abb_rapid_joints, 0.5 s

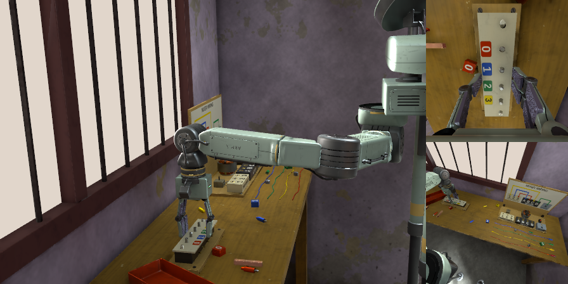R joints -77 96 87 89 84 93 -102, 699 301 59, 0 0 -100, 100 0 0, 57. Torso joints 618. Base. Camera 307 1441 556, 28 -94 -21, -96 -27 -4
MoveAbsJ [-77.1,96.5,86.7,88.6,83.7,93.5,-102.1], vmax, fine, tool0;
g_MoveTo 57.3;
Set_torso [618.4];
Set_base [0.0,0.0,0.0];

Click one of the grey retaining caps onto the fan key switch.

MoveAbsJ [-77.1,96.6,86.6,88.7,83.6,93.5,-102.1], vmax, fine, tool0;
g_MoveTo 69.6;
Set_base [-0.1,0.1,0.0];
